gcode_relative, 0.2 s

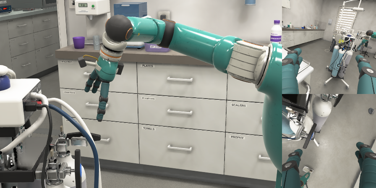R 168 -658 953, -8 -38 -92, -79 -54 29, 126, tips 0 -75 146, 12 74 147, -12 74 147. L 464 121 1082, 33 -94 -7, -93 -34 13, 126, tips 0 75 145, 12 -74 147, -12 -74 147. Camera 1217 -155 1311, -91 -31 -28, -32 95 -2

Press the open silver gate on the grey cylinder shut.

T1 G91 G1 X-0.5 Y-0.9 Z-0.8 A-0.1 B0.5 C-0.6 S126.1
